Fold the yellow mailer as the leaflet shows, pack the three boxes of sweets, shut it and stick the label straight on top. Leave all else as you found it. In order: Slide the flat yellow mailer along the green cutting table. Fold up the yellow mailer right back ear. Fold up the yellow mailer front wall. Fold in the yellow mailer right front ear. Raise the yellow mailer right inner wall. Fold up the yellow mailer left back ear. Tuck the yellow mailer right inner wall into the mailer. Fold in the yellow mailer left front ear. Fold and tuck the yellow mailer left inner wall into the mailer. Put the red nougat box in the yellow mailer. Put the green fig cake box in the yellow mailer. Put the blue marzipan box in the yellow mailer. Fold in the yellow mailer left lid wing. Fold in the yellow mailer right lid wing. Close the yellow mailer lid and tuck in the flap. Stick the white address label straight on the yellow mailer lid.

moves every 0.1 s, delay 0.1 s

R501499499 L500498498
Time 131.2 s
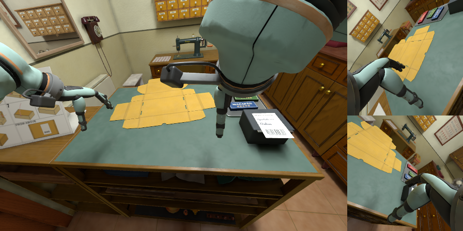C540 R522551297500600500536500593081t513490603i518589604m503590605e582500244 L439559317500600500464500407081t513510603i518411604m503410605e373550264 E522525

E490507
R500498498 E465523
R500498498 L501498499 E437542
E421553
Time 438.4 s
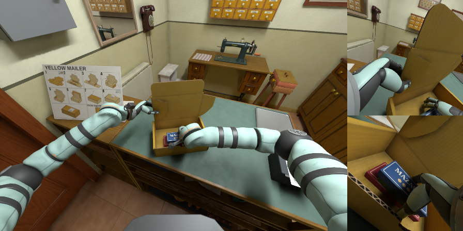C546 R512637334501600503487497599081t513492603i518588604m503589605e588584294 L483604351587549503504498400002t511465601i517452603m504450603e396596273 E500540

Lt504479489i499515493
L503499502500502499500t505476488i498518492m500507498
L503499503500503500500t504475487
L502500502500503500500t505475487i501519492
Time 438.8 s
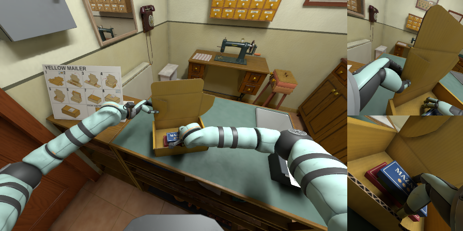C546 R512637334501600503487497599081t513492603i518588604m503589605e588584294 L483604352587549500501499400000t511465602i517453603m503452603e396595274 E500540

L503500502m501506497
hold
hold
hold
hold
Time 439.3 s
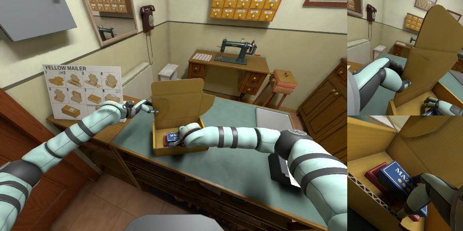C546 R512637334501600503487497599081t513492603i518588604m503589605e588584294 L483604352587549499499499400000t511466602i517453604m504453603e396594275 E500540

hold
hold
hold
hold
hold
hold
hold
hold
hold
hold
hold
hold
Lm500507496
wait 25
Lt503475487i499517492m500508496
hold
hold
hold
R500503499
R501496500
R501484501t501502500
R501471501499499500500t500499501i500499501m500497501e503481506
R501463500t499496500i500500501m498500499e503476507
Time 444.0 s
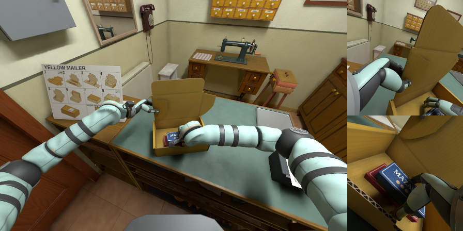C546 R512634333501600501487500599080t514495604i518588604m506588606e588582294 L483604351587549499499499400000t512466602i517453604m504453603e396594274 E500540

R503459500500499501500t499498501i500498501m498499499
R511460499499499504500t499499500m498500499
R522464497499499508500t500502500i500498500 Lt503477488m500508495
R534472496499498513500t500503501i501500500m499501500 Lt502479489i500515492m500507495
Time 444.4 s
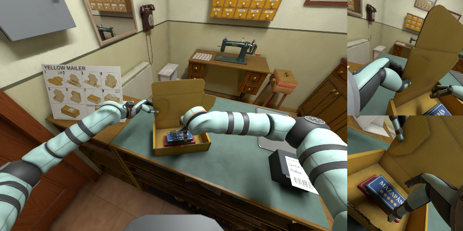C546 R514618334498600500485499599081t513492604i518586605m504587606e592572295 L484604351587549499499499400000t512466602i517453604m504453603e396594274 E500540

R544479496499497516500t500508502i500497501m500499500 Lt501484493i500511495m500505497
R548482495499497517500t500501500i500498500m500497500 L501500498t500494498i501504499m500502499
R548483495498497518500t500503501i500497501m500499500 L500500497t501501500i502499500m500499500
R546485497497497518500t500498499i500501500m500499500 L499500498t501502500i500498500m500498500
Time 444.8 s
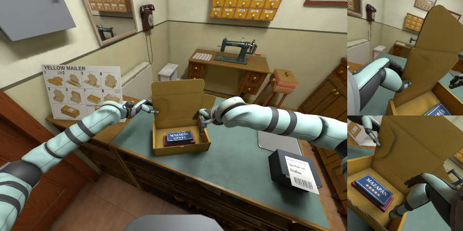C546 R530607332476597499482497598075t513497605i518584606m503586606e614567281 L483604351587549499499499400001t511467603i517453604m504453603e395594274 E500540

R542488500497497517500t500502499i500501499m500496500 L499500498501499500500t500500499i500500499m500501500
R536492505496497517500i500500499 L498499498t500500499i500499500m500499500
R531496510494496517500t500503499i500500499 L498499498t500502500i500497500m500497500
R529498512494496516500i500502499m500496500 Lt500508501i500493501m500492501
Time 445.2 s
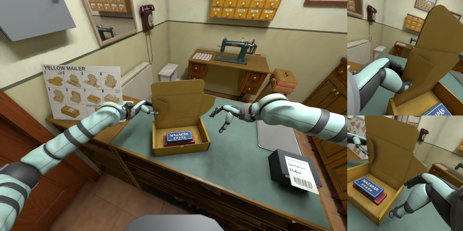C546 R548602333451587492478497597071t513498605i518581607m504582606e628560262 L483604351587549500500500400007t512470603i517450604m504450604e395594273 E500540

R527499513494497516500t500502500i500500498m500496499 L497499499t501508501i501493501m500492501
R522500517495499516500t500503501i500504499m500500499 L496499498t501512501i501491500m499491501
R516501524496501515500t500508501i500502499m500499500 L495499497t502509501i500496500m499496501
R507504535497504513500t500502500i500502499m500497500 L494499497t502512501i500495500m499496501
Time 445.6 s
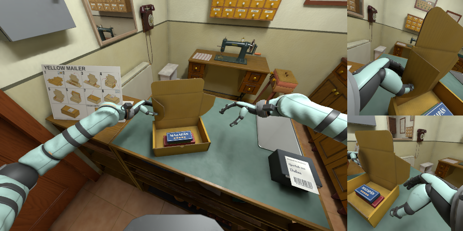C546 R559601339432571483475499597066t513501604i518580606m504578605e629566259 L481604350587549500500500400024t512479604i518442605m504442604e394594272 E500540

R498507545498508511500t500502499i500495499m500495500 L492499497
R492509549498509510500t500499500i500499500m500499500 L490499497i500495500m500495500
R488509548499509509500t500506500i500498500m500498500 L489498497t499499500i500497500m500497500
R481511543499508507500t500502500i500497500m500497500 L485496496t499500500i500495500m500495500
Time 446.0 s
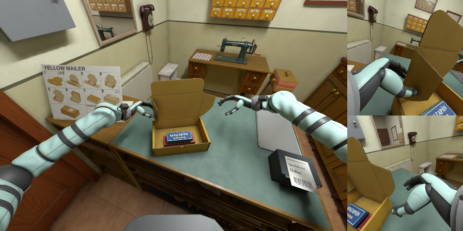C546 R560604358419557487484500599060t513504604i518579606m504576605e619577270 L478604349587549500500500400040t514490605i518437605m503437605e391593270 E500540

R474513534500506504500i500497500m500496500 L479494495
R468512519i500497500 L473492491500499502500t500503500i500495500m500495500
R466509506i500497500 L472489485501499505500t500501500i500498500m500497500
R473504498e492501507 L485490476501499510500t500504500i500495500m500495500
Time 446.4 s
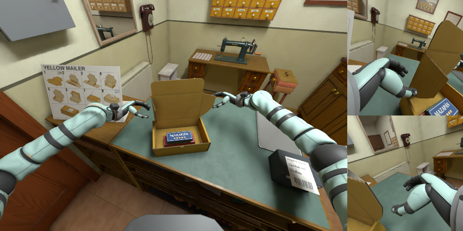C546 R550610373414550493491500600055t513507604i518577606m504573605e606584281 L469602347587550500501499400045t513490605i518432605m503432605e385589265 E500540

R483501495500501500500i500497500 L500493469500498514500t500502500i500498500m500498500
R492500496t500503500i500501500m500499500 L510494466500497517500t500505500i500495500m500495500
R498499498500500500500t500507500i500498500m500497500 L513495465501497518500t500503500i500498500m500498500
Rt499501500i500501500m500499500 L513495465501498518500t500505500i500495500m500495500
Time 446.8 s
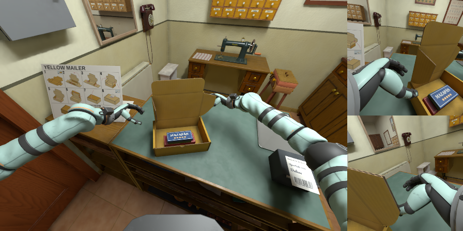C546 R542611373414550494492500600053t513507604i517574606m504572605e605584283 L467600335575566504504501400052t513493605i518428605m503428605e380582261 E500540

Rt499498500i500498500m500501500 L513496466500498518500t500503500i500498500m500498500
L517498472499497518500t500505500i500495500m500495500
Rm500501500 L522501481499497518500t500503500i500497500m500497500
Rt500499500 L529505497498498518500t500505500i500495500m500495500
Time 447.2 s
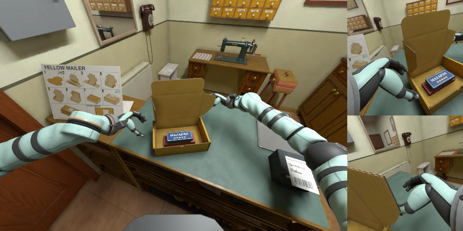C546 R542611373414550493492500600052t513508604i517573606m504572605e605584283 L472599322554584508508504400061t513497605i518424605m503424605e382578268 E500540

L536510511497498519500i500497500
L540512517496498519500t500505500i500495500m500495500
L541512518496498518500i500497500
L541512518497498518500t500504500i500496500m501495500
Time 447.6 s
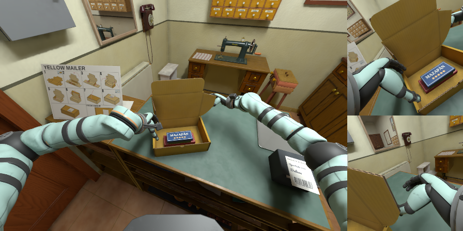C546 R542612373414550493492500600052t512507604i517572606m504572605e605584282 L486604324529596505511502401071t513503605i518419605m503419605e403577289 E500540

L538515517497498517500i500497500m501496500
L531523513497498514500t500504499i500496500m501494500
L521531509498499509500
L510536505500499504500t500503499i500498499
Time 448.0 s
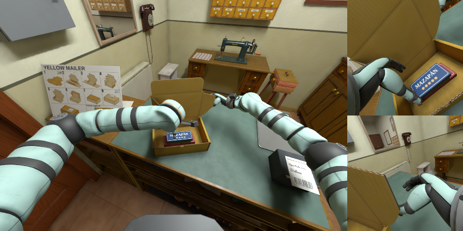C546 R542611372414550493492500600052t512507604i517572606m504572605e604584282 L502613332503600500514500401081t513507604i518413605m504414606e429574300 E500540

L501538501
L497533499
L498527498
L499524498
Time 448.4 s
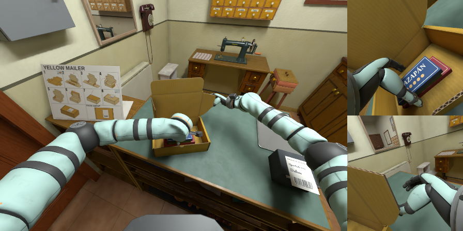C546 R542611372414550493492500600052t512507604i517572606m504572605e604584282 L504628333499600500515500401081t512509604i518415606m504411606e434583298 E500540

L499522499
L499516499
L499511499
hold
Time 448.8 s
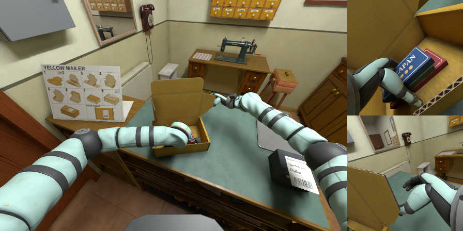C546 R542611373414550493492500600052t512507604i517572606m504572605e604584283 L504637334499600502515502401081t512510603i518415606m503411605e434587296 E500540

Li500496499
hold
L498509499i500495498
Lm500500502
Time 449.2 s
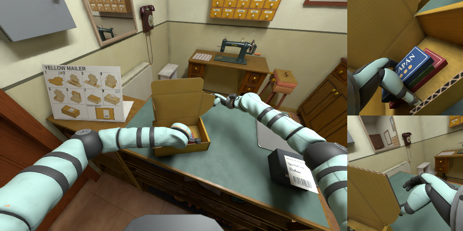C546 R542612373414550493492500600052t512507604i517572606m504572605e604584284 L505637335499600503515503401081t512511603i518413605m503411604e435588297 E500540

Lt501499500i500499499
R498499501 Li500499500
R497499502 Lt501498501m500500503
hold
hold
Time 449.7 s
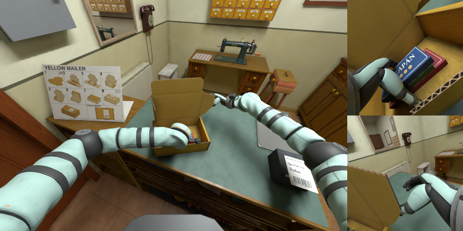C546 R541611374414550493492500600052t512507604i517572606m504572605e603584284 L505637335499600503515503401081t512511603i518412605m503411604e434588297 E500540

Lt501498500
hold
R500500500
R501501496 L498510500
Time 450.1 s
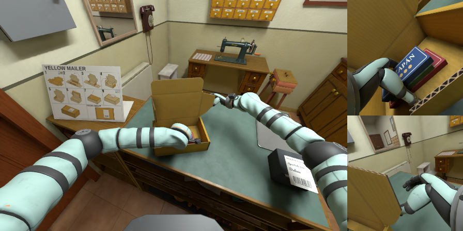C546 R541611374414550493492500600052t512507604i517572606m504572605e603584285 L505637335499600504515504401081t512510603i518411604m503411605e434588297 E500540

R502501489
R502502481499498500500 Lt502497500m501501501
R500501477499497500500
R495499476499496500500t500498500 Lt502496501
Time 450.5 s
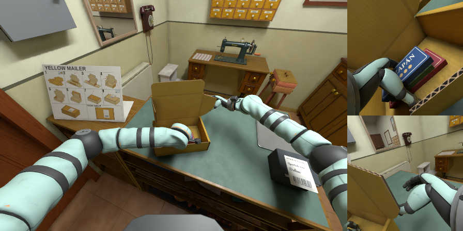C546 R542612369414550493491500600051t513508605i517572606m504572605e607585281 L505637335499600504515504401081t512510603i518411604m503411605e435588297 E500540

R488496478500495500500 Lt502494502m501501502
R482490482500495501500t501492500 Lt502493502
R479486487500496500500t503491500i500499499m500499500
R478485492499497500500t504491500
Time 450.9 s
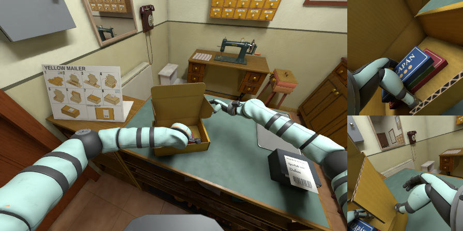C546 R538611359414550487485500599047t510513604i517572606m504572605e612584277 L504637335499600503515504401081t512511602i518411604m503412605e434588297 E500540

R481486497499498500500t503499500i500498500m500497500 Lt503495501
R487491500t503505500m500499500
R492495500499499500500t502514500i500494500m500497500
R494496501t503525497i500486499m500494499
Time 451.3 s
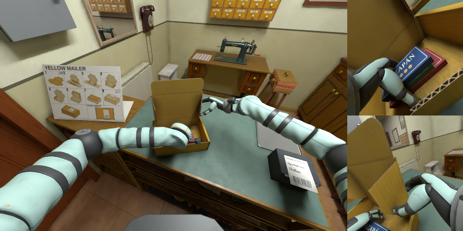C546 R531606357415550484482501598051t511507604i517570605m504570605e612580279 L505637335499600503515503401081t513510603i518411604m503411605e434588297 E500540

R494497501499500500500t503525496i500485498m500492499
R494497501t504528492i500481496m500489498
R494497501499500500500t503518494i500485496 Lt502495501m501502502
R494497501499499500500t502508497i500491498m500496499
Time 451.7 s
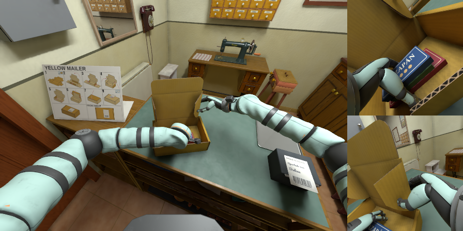C546 R529604357415550483482502598019t512529602i517559604m504562604e611579280 L504637335499600503515503401081t513510603i518411604m503411605e434588297 E500540

R495497501t501506499i500488497m500494500
R496497501500498500500t501503500i500491498
R496498502t502509497i500489497m500494499
R497498503500498501500m500497499
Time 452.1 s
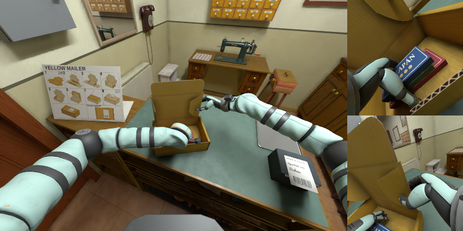C546 R528604356415550481480503598007t512533601i517551603m504555603e610579281 L504637335499600503515503401081t513510603i518411604m503411605e434588297 E500540

R497498503500497501500t503513494i500491497m500497499
R497499503500497500500t503511495
R497499503501497500500t503515492i500489495m500497499
R497499503501497501500t503517491i499487494m500497499
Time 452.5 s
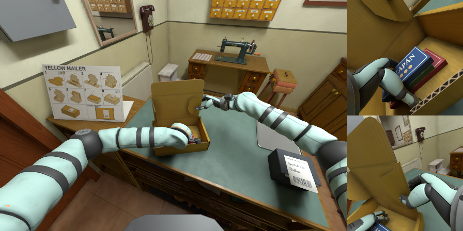C546 R528604357416549478477503597002t512535601i517549603m504551602e608580282 L504637335499600503515503401081t513510603i518411604m503411605e434588297 E500540

R497499502500497501500t504521490i499483493m500492498
R497499503500497500500 Lm502502502
Ri501482493
R497500502500498500500t504524488i502482492m500493497
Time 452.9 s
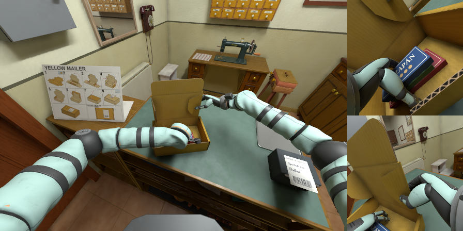C546 R527604358416549475473502596001t511535601i514548603m503549603e606582283 L504637335499600503515503401081t513509603i518411604m503411605e434588297 E500540

Rt504525487i502481492m501493497
hold
R496500501
hold
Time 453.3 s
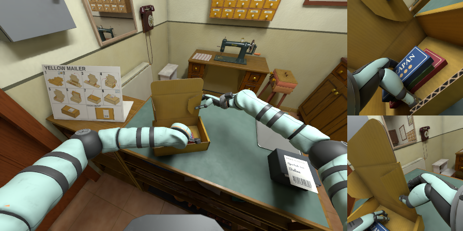C546 R527604359417548474471502596001t512534602i516548604m504548603e605582284 L504637335499600503515503401081t513509603i518411604m503411605e434588297 E500540

Lm502502501
hold
Rm500493497
Lm502503502
hold
hold
Rm500492496
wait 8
Rt503525487m499491495
Lm502504503
hold
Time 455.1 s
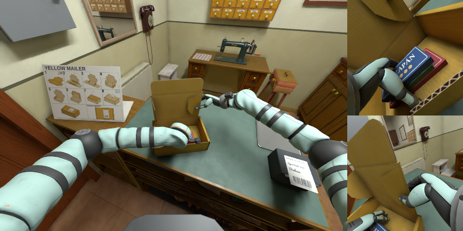C546 R527604359416548474471502596000t511534602i516547604m504547603e605582284 L504637335499600503515503401081t513510603i518411604m503411605e434588297 E500540

R496500500500499500500
Lt502495501
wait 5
Lm502504502
hold
Rt502526487i501483492m502491495
hold
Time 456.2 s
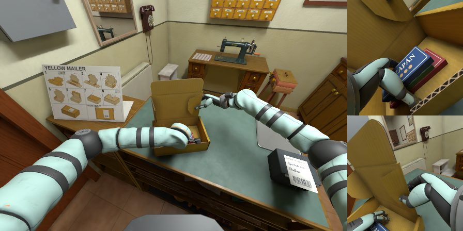C546 R527604359417548474471502596000t511534602i516547604m502547603e605582284 L504637335499600503515504401081t513510603i518411604m503411605e434588297 E500540

hold
hold
Lm502504501
Ri502483491m500490494
hold
